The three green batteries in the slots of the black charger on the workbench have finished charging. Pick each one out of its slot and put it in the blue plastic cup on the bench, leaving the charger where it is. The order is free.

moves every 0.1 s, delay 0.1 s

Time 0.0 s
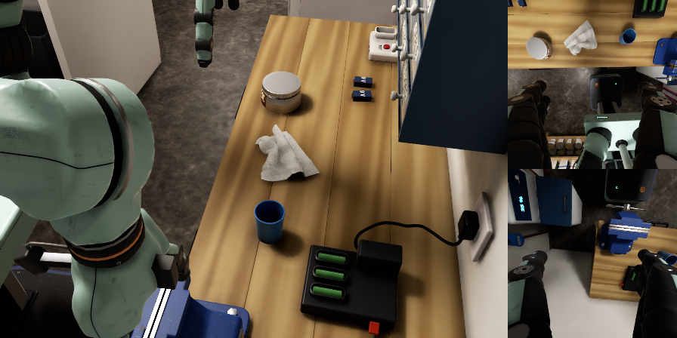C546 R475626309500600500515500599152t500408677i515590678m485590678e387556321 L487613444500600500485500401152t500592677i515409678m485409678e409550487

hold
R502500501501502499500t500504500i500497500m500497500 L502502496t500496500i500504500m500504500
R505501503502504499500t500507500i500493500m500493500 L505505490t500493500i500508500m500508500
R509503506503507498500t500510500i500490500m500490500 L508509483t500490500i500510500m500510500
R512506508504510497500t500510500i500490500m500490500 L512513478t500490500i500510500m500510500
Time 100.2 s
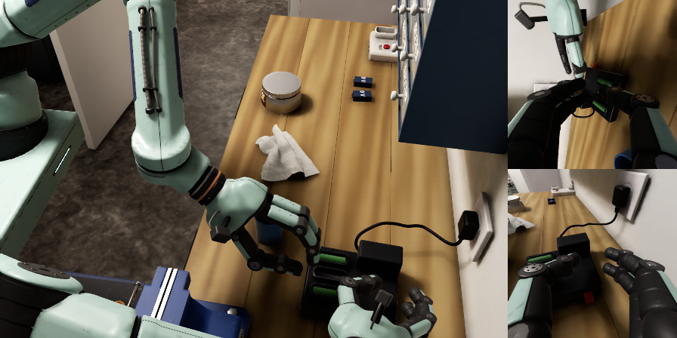C546 R558681353547544576584505446040t500468677i515530678m485530678e441627316 L521673365576556468438578489020t500522676i515480678m485479678e452586460

hold
R500501500501501500500 L501501500
R501507499 L505507498
R501513498 L509515496
R501517499500501500500 L509520496500501500500
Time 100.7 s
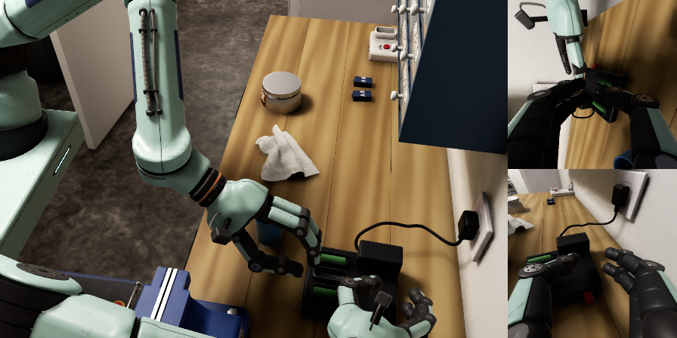C546 R558682353548544576584505445040t500468677i515530678m485530678e441627316 L522674365576556468438578488020t500522676i515480678m485479678e453587460

R501516500 L506519498
R499512500 L503514499
R498511500 L502510500
R498511500 L501508500
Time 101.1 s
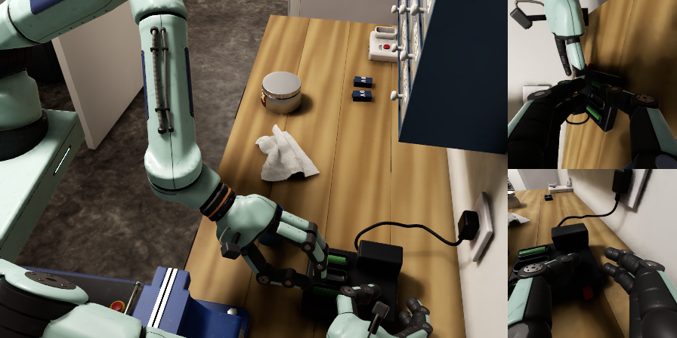C546 R558689353548544576583505445040t500468677i515530678m485530678e442631316 L525681363576556468438578489020t500522676i515480678m485479678e456593458

R497511501 L501506500
R497512501 L504505499
R496514501499500500500 L508504498
R495516501t500497501 L511503498
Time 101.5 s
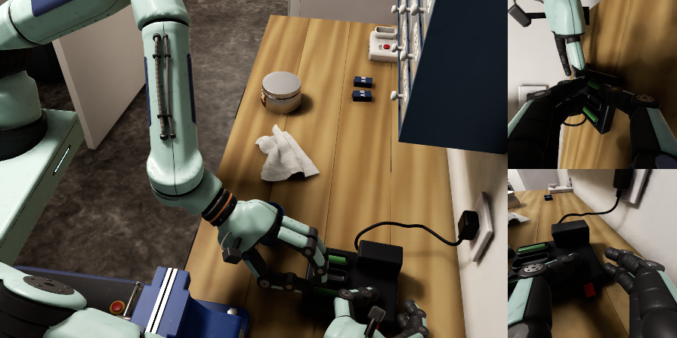C546 R557691353549542576583505444038t500470676i515530678m485531678e441632315 L525684363576556467438578489019t500521676i515480678m485479678e457595457

R494517501 L513502498t500501501
R494518501t500494501 L514503499500499499500
R494518500t500493502m500493499 L515502499
R495518500t500492502m500490498 L515501499
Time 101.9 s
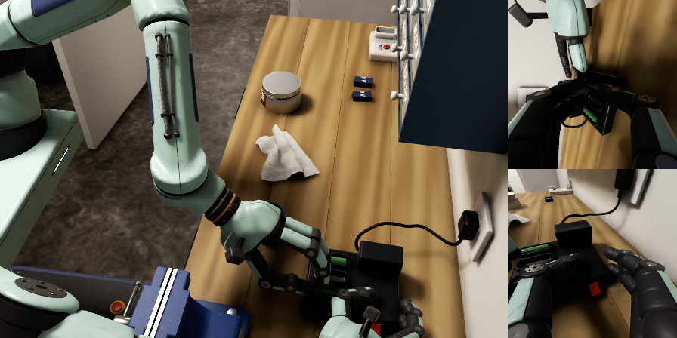C546 R556691354550541577582505444039t500473675i515530678m485538679e440631313 L526683362575557467437577490021t500523676i515480678m485479678e457595457

Rt500491502m500486497 L514500500t500498502
Rt500490503m500484497 L513500500
Rt500489503m500482496 L512499500
Rt500488503m500481495 L512499500t500494500
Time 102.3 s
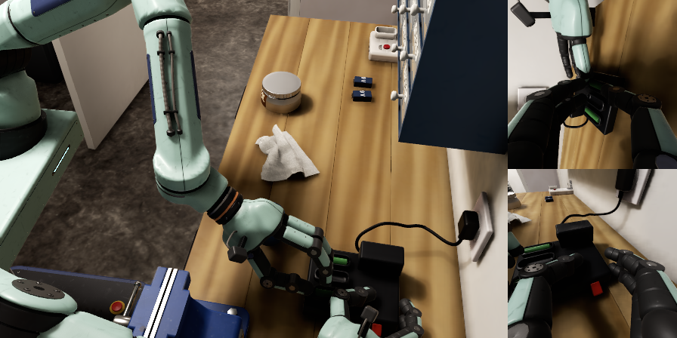C546 R556691354550541577583505444040t500472675i515530678m485540680e440631313 L527682362575558467436576490024t500526678i515480678m485479678e457595458

Rt500488503m500479495 L512499499t500492499
Rt500487503m500478494 Lt500491498
Rt500487503m500477494 L512499499t500489498
Rt500486503m500476493 L512498499t500488497
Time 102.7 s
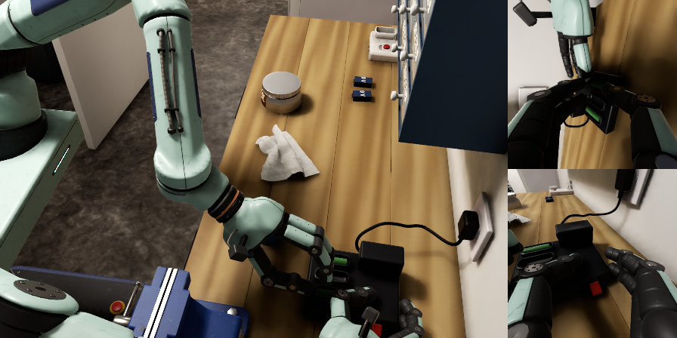C546 R556691353550541577583505444041t500471676i515530678m485538680e440631313 L527682362574558467436576490026t500528679i515480678m485479678e457594458

Rm500475493 Lt500487497
Rt500486503m500474492 L512497499t500486496
Rt500486503m500473491 Lt500485495
Rt500486503m500472491 L512496499t500483495
Rt500486503m500471490 L511496499t500482494
Rm500470490 L511495499t500481494
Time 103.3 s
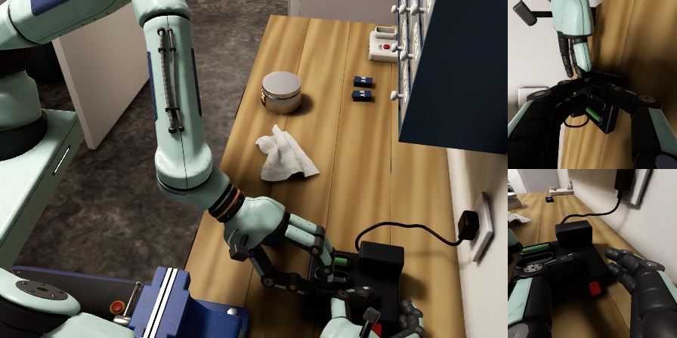C546 R556691353549540577583505444042t500469676i515530678m485537679e440632313 L527682362574559467436576490026t500529678i515480678m485479678e456594458

Rt500486503m500469489 Lt500479493
Rm500468489 Lt500478493
R493518502m500467488 Lt500477492
Lt500477492
Rm500466487 Lt500476492
Rm500465487 L513495499t500476492
Rt500488502m500464486 L513494499t500475491
Rm500463485 L514493499t500475491
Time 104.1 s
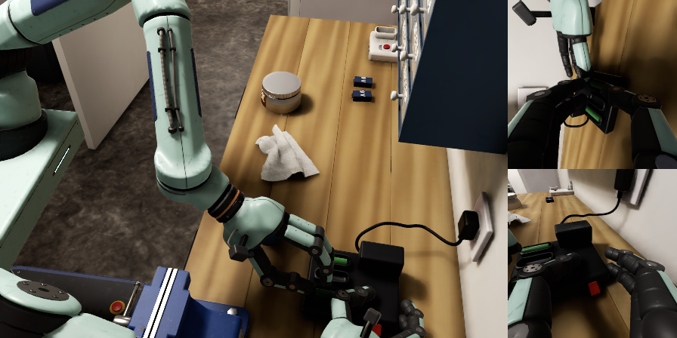C546 R557691353549540577583505444043t500467677i515530678m485536679e440632313 L527682362574559467435576490024t500526677i515480678m485479678e456594458

Rt500489502m500463485 Lt500474491
Rm500462484 L514492498t500473490
Rt500499500i500498499m500485495
Rt500505499i500496499m500490497 L514492499t500472490
